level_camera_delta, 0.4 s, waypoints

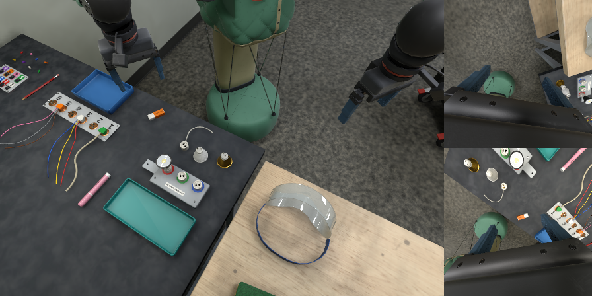R -220 455 465, 0 100 0, -92 0 -39, 93. L 327 464 366, -2 100 1, -91 -1 -41, 110. Camera 725, -2 87 49, 100 2 0

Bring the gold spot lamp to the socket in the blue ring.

R564536467500511500491 L501517492504495512486
